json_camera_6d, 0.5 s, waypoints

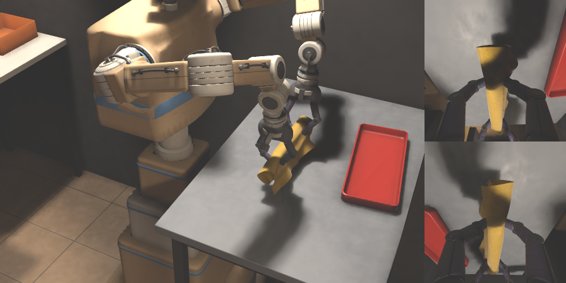R 175 47 1453, 11 68 72, -88 -27 39, 23, tips 0 -18 145, 0 21 146. L 255 -37 1571, -9 90 42, 88 27 -39, 23, tips 0 19 145, 0 -20 146. Base. Camera 984, -1 -81 -58
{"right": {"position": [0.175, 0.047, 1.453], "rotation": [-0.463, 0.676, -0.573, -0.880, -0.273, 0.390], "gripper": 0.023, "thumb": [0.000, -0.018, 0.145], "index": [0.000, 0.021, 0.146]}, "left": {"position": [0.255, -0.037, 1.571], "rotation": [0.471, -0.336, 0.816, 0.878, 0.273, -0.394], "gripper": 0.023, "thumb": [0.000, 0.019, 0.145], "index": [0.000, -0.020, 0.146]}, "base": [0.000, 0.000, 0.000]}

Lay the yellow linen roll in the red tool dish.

{"right": {"position": [0.175, 0.047, 1.453], "rotation": [-0.463, 0.675, -0.574, -0.880, -0.272, 0.389], "gripper": 0.008, "thumb": [0.000, -0.007, 0.141], "index": [0.000, 0.005, 0.139]}, "left": {"position": [0.255, -0.038, 1.572], "rotation": [0.470, -0.336, 0.816, 0.878, 0.273, -0.394], "gripper": 0.008, "thumb": [0.000, 0.008, 0.141], "index": [0.000, -0.003, 0.140]}, "base": [0.020, 0.007, 0.031]}
